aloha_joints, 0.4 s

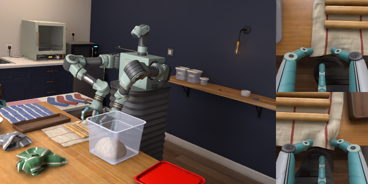R joints 92 14 -125 132 -163 94 41, 400 -64 907, 43 -1 -90, -45 -87 -21, 56, tips 0 -37 147, 30 19 146, -31 18 146. L joints 103 17 -142 136 -164 78 55, 402 129 908, 42 1 -91, 46 -87 20, 56, tips 0 36 146, 30 -19 146, -31 -18 147. Torso joints 434. Base. Camera 1419 1318 1579, -70 -67 -25, -70 71 9
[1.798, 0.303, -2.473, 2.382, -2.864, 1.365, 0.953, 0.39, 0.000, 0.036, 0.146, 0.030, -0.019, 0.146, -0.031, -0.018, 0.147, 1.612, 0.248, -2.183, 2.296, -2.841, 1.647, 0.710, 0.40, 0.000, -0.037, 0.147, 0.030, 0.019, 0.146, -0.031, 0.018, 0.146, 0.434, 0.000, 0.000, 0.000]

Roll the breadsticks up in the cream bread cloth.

[1.794, 0.315, -2.477, 2.378, -2.867, 1.355, 0.949, 0.42, 0.000, 0.036, 0.146, 0.033, -0.024, 0.147, -0.032, -0.018, 0.147, 1.602, 0.251, -2.179, 2.287, -2.840, 1.632, 0.708, 0.36, 0.000, -0.036, 0.147, 0.023, 0.015, 0.146, -0.031, 0.018, 0.146, 0.434, 0.000, 0.000, 0.000]
